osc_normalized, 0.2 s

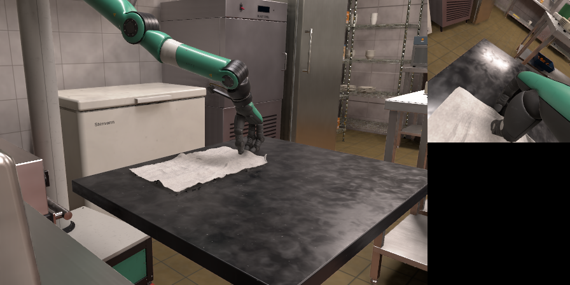R 748 195 783, -2 -16 -99, 16 97 -16, 18, tips 22 38 153, 29 76 154, 6 77 155. Camera 1386 -866 1116, -57 78 -25, 81 59 0

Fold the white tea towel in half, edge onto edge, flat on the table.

[-0.001, -0.004, 0.000, 0.000, 0.000, 0.000, 0.78, 0.001, 0.025, -0.006, 0.000, -0.019, -0.005, 0.000, -0.008, -0.006]
